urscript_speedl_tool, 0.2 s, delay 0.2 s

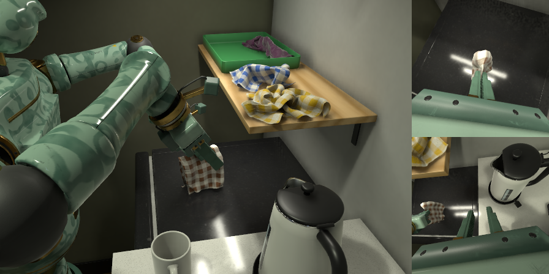R 8 358 563, 53 83 20, 34 0 -94, 28. L -22 550 881, 44 84 30, 34 16 -93, 3. Base. Camera 679, -1 48 87, 100 1 0

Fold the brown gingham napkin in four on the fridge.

speedl(in_tool([0.000, 0.000, 0.000, 0.00, 0.00, 0.00]), a=5) # right
rq_move(190) # right
speedl(in_tool([-0.036, 0.091, 0.042, 0.22, 0.00, 0.00]), a=5) # left
rq_move(249) # left
set_base([0.000, 0.000, 0.00])
